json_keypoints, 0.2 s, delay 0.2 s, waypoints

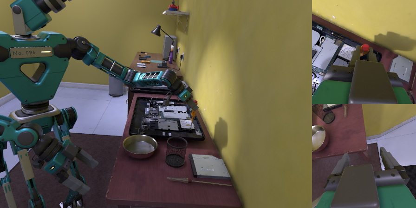R 581 -27 86, 48 57 -67, 72 -69 -6, 94. L 546 559 161, 35 63 -70, 88 -48 0, 24. Camera 1057 -265 549, -63 68 -38, 71 70 8
{"right": {"points": [523.6, -95.4, 165.9, 539.9, 11.8, 89.1, 622.4, -66.5, 82.0]}, "left": {"points": [504.0, 483.7, 244.7, 564.7, 548.5, 161.1, 526.4, 569.5, 160.9]}}

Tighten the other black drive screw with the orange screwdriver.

{"right": {"points": [523.2, -94.7, 166.8, 539.5, 12.3, 89.9, 622.0, -66.0, 82.8]}, "left": {"points": [467.6, 531.0, 242.5, 549.7, 552.6, 157.1, 542.3, 571.2, 157.1]}}
